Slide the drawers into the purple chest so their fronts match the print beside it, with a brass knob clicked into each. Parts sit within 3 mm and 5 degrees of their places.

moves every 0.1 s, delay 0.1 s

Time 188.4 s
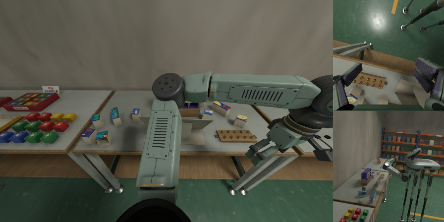C539 R585593299500600500403500475120e501546328 E485539

hold
B500502497
B501507490
B503514481
B505522471
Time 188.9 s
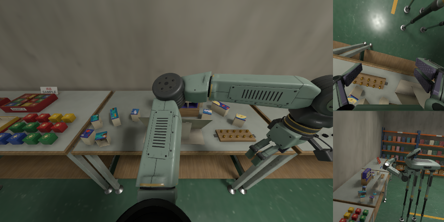C539 R585593299500600500403500475120e500546328 E485539

B506528462
B507533454
B508537449
B509540444
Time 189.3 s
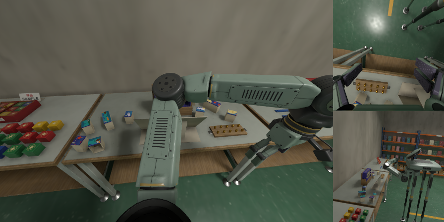C539 R585593299500600500403500475120e500546328 E485539

B510542441
B510543441
B509542443
B509539446
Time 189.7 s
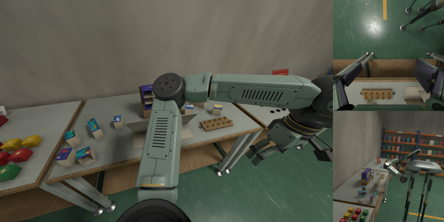C539 R585593299500600500403500475120e500546328 E485539

B508535450
B507530457
B505525465
B504519475
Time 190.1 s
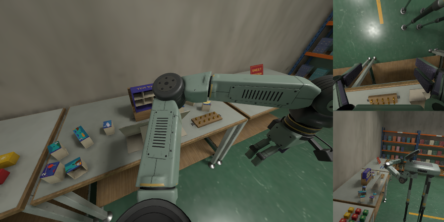C539 R585593299500600500403500475120e500546328 E485539

B502511484
hold
hold
hold
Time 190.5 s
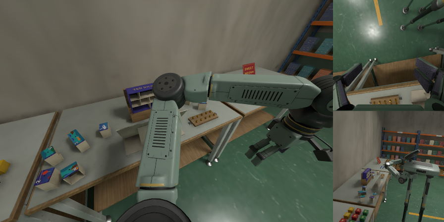C539 R585593299500600500403500475120e501546328 E485539

hold
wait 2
E504500
E524500
E554499
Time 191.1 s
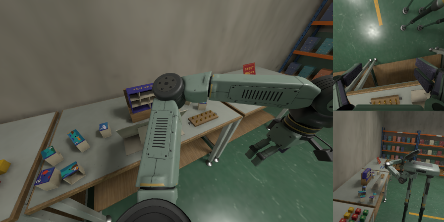C539 R585593299500600500403500475120e501546328 E485539

E583499
E594499
E582499
E553499
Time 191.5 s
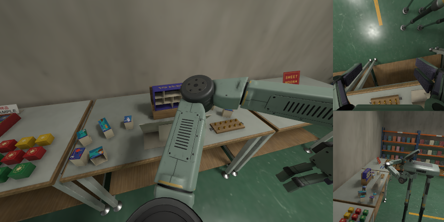C539 R601593273500600500400500502120e527546323 E501539

hold
hold
hold
hold
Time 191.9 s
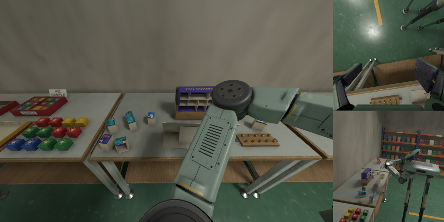C539 R608593253500600500402500520120e544546316 E511539

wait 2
R502497499499500499460
R505494497498500498460
R511488495496501496460
R515482492494501494460
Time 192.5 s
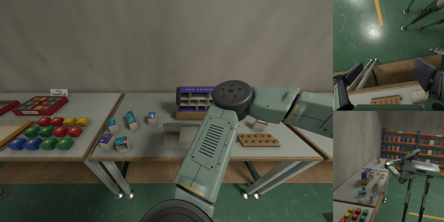C539 R609592253501600499402501520114e544546316 E511539

R520474491491502491460
R524467489489503489460
R527460489487503488460
R528454488484504486460
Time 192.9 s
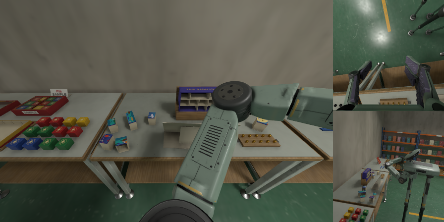C539 R616582249512598487404515522079e545547316 E511539

R528448490482505485460
R527444492481506484465
R526442493479506483500
R525442493477505482500
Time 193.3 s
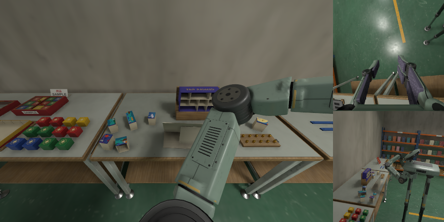C539 R628561245529588463410539522042e547549316 E511539

R524438495475505480500
R524434496472504477500
R523430499469503475500
R522424503466502473500
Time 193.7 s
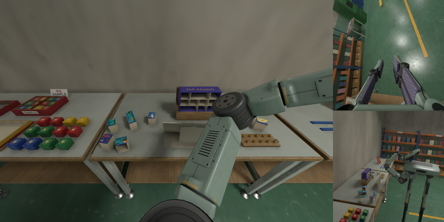C539 R638536242546560434426567510026e550557317 E511539

R519422511465500473500
R515424517465498473500
R511426525465496473500
R507431532466495475500
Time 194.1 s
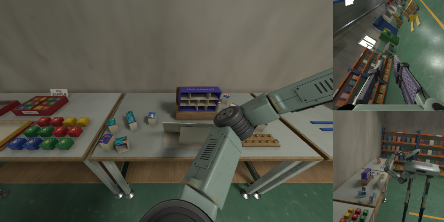C539 R645505246557505418455585473026e555571316 E511539

R502436539466493476500
R499442544467492478500
R496449548467491479500
R493455551467490480500
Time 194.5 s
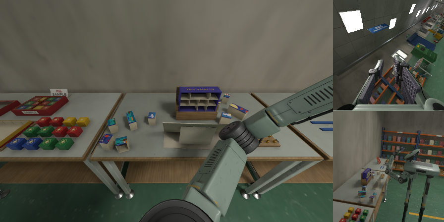C539 R647478261556450434486572433026e562583311 E511539

R489462556467489481500
R486470557468488483500
R483477560467487484500
R480484560467486485500
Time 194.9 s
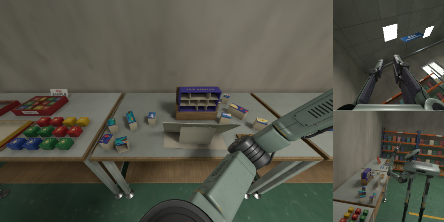C539 R644462283546416472512537408026e570592301 E511539

R477493559467486487500
R474499559467486488500
R470506557467487489500
R468513555466486489500e517497467
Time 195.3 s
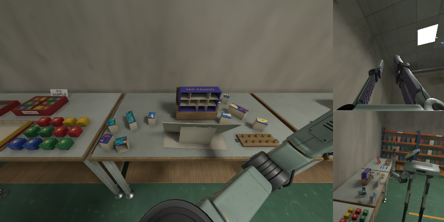C539 R635458308531407521532490406026e579597288 E511539

R465520551467487491500e515496468
R463527548466487492500e513493471
R461534545465488492500e511490475
R458540542464488492500e510488476
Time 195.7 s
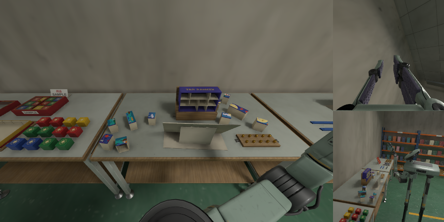C539 R622466330513424564544446428026e584596276 E511539

R457547536464489493500e510485476
R456552530464490494500e508485479
R455558524462491493500e507483479
R455563519461492493500e506481481
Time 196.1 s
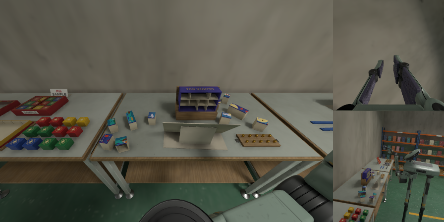C539 R606484345496464593546417470026e587591267 E511539

R457566510462494493500e505481481
R456569505462495493500e504483484
R457568498464496492500e503484487
R458567495467497492500e502487490
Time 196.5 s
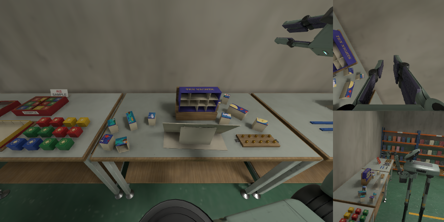C539 R588511351487516598539410520026e589586260 E511539

R460562491471498491500e502489491
R460559490474498491500e501492495
R459557489478498491500e501496496
R457556490481497492500e502492486
